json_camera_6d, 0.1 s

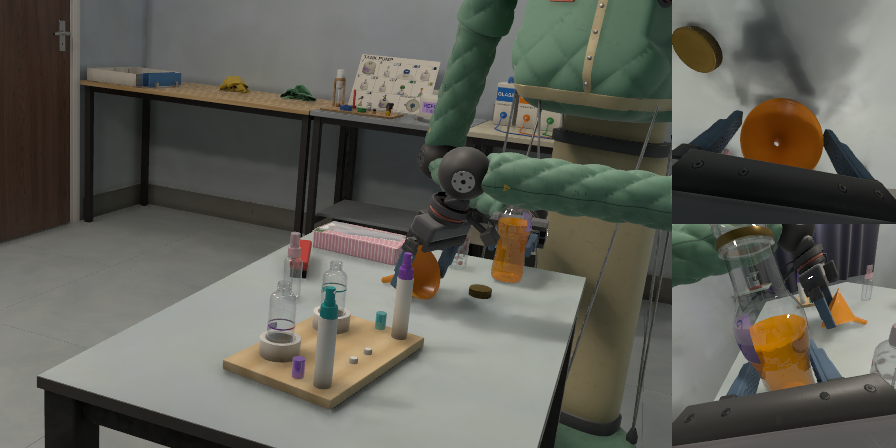R 333 44 1464, -37 33 -87, -93 -16 33, 58. L 148 92 1353, -31 84 45, -70 12 -70, 110. Base. Camera 449, 9 -96 -25
{"right": {"position": [0.333, 0.044, 1.464], "rotation": [0.033, -0.929, -0.370, -0.929, -0.165, 0.332], "gripper": 0.058}, "left": {"position": [0.148, 0.092, 1.353], "rotation": [0.643, 0.529, -0.554, -0.701, 0.116, -0.704], "gripper": 0.110}, "base": [0.000, 0.000, 0.000]}

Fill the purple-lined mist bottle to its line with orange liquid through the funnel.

{"right": {"position": [0.333, 0.043, 1.465], "rotation": [0.033, -0.928, -0.370, -0.929, -0.165, 0.332], "gripper": 0.054}, "left": {"position": [0.149, 0.092, 1.353], "rotation": [0.643, 0.529, -0.553, -0.701, 0.116, -0.704], "gripper": 0.086}, "base": [0.000, 0.000, 0.000]}
